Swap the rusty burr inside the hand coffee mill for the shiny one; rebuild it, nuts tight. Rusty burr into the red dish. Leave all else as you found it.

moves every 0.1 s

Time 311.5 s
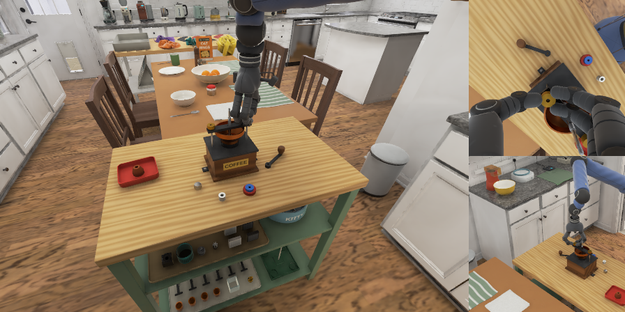C538 R511592411500600500449500414012t500481658i515515659m485516659e600491349 E497538

R499499498500517499500m500495498
hold
hold
R498499498501498500500t500505497i500497498m500496498e500498499
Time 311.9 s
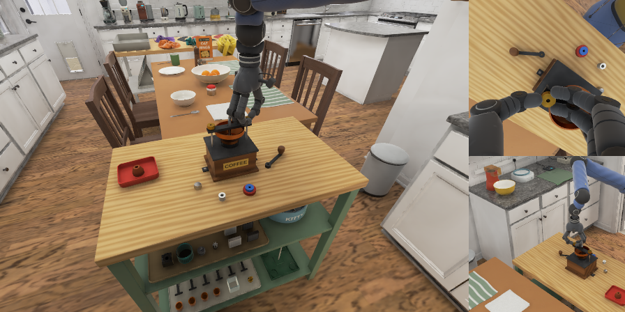C538 R511592411500600500437500423012t500481658i515515659m485516659e600491350 E497538

R498499498501496500500t500502500i500499500m500499500e498494497
R498499498500495500500t500499500i500501500m500501500e496491496
R499499498500493500500t500498500i500502500m500503500e496493497
R499499498500490500500t500498499i500503500m500503500e500501501
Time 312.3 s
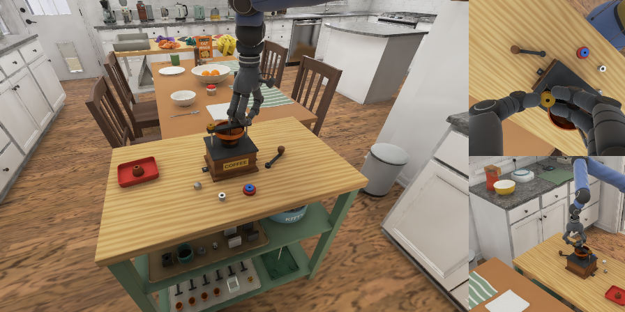C538 R511592411500600500442500418016t500478659i515516659m485517660e598487348 E497538

R499499499500484500500
R499499500500471500500
R498499499500458500500
R498498499500452500500i500501500e494490495
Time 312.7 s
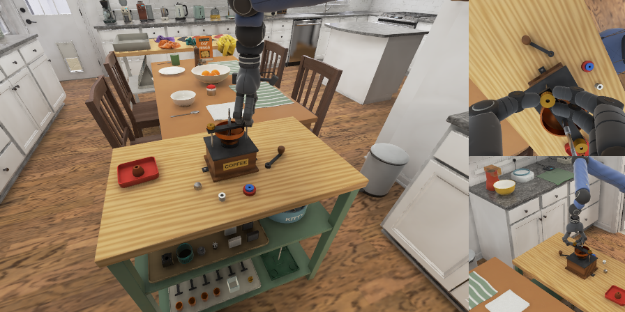C538 R511592411500600500471500404019t500477658i515519660m485519660e598486347 E497538

R498498499500450500500t500501500m500501500
R498498499500449500500i500501500
R499498499500449500500e493488494
R499499499500449501500
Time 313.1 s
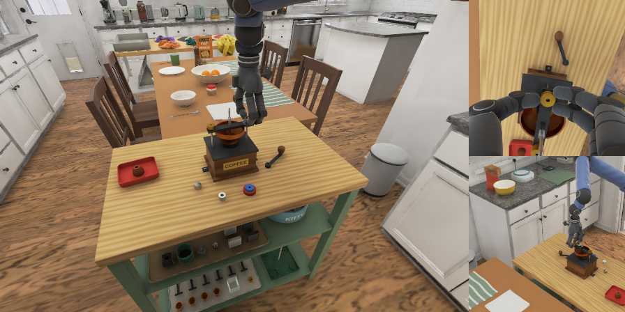C538 R510592411500600500552500415020t500478658i515520660m485520660e594480344 E497538

R499499498500449501500e493487493
R499499498500449500500
R498498498500449500500
R499498498500452500500
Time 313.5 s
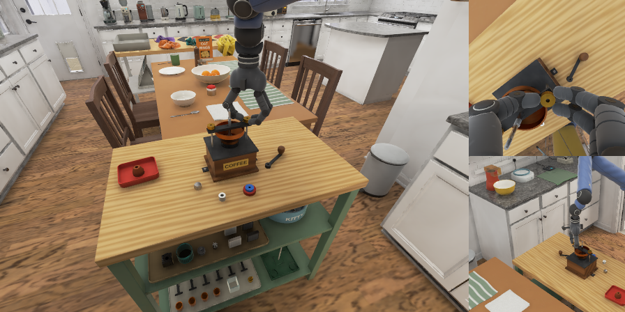C538 R510592411500600500597500474020t500478658i515520660m485520660e591474341 E497538

R500498499500469500500
R499498499500488501500
R499499499
R500499499501500500500
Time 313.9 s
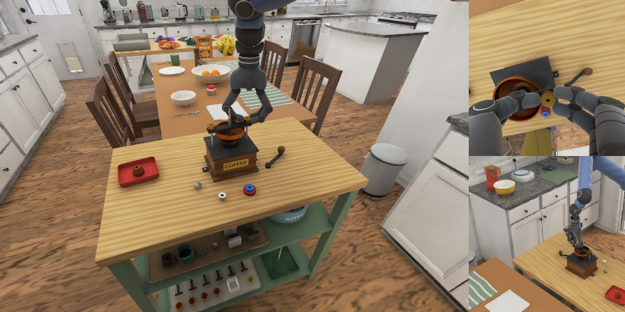C538 R510592411500600500600500502020t500478658i515520660m485520660e590472340 E497538

hold
hold
R499499499500502500500i500497500m500497500e497501501
R499499499500503500500i500496500m500495500
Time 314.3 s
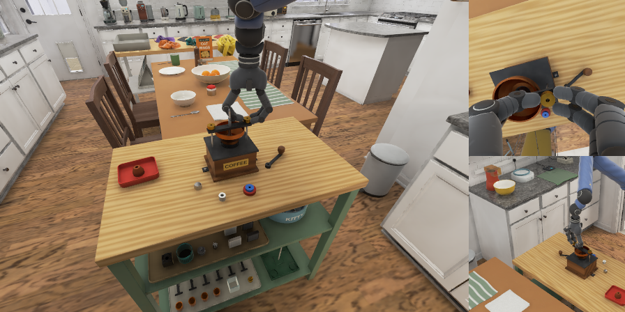C538 R510592411500600500600500501019t500478658i515519660m485520660e590472339 E497538

R499499499500504500500i500501500m500501500
R499499499500506500500t500505499i500499499m500499499
R499499499500510500500t500511495i500494496m500494496
R499498499500516500500t500517491i500488494m500488494
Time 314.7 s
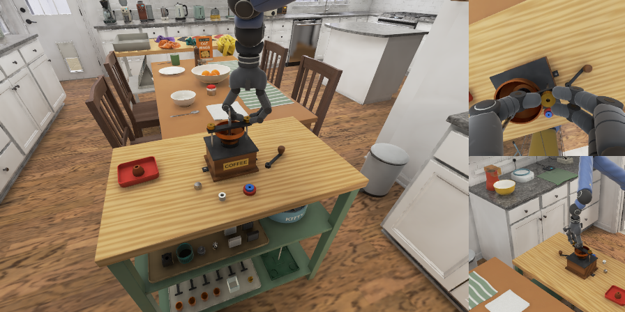C538 R510592411500600500600500491015t500480658i515517659m485517659e590472340 E497538

R500498499500530500500i500488494e509517511
R501498499500543500500t500516491i500488494m500489495
R501498499500550500500t500515492i500488495
R501498499500551499500i500490496m500490496
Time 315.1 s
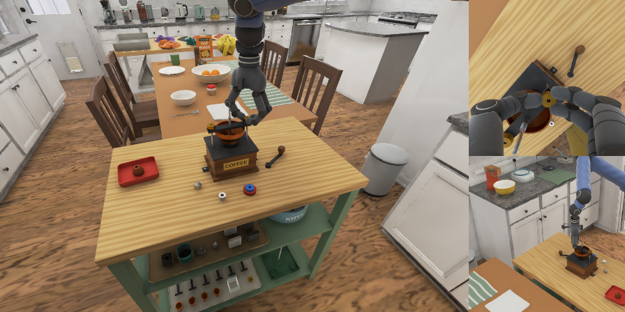C538 R510592411500600500580500439011t500482658i515516658m485516658e595479343 E497538

R500498498500551499500t500513493m500491496e506515509
R500498498500552500500i500491496m500492496
R500499498501551500500t500511494i500493497m500493497
R501499498500550499500t500510495m500494497e505514507
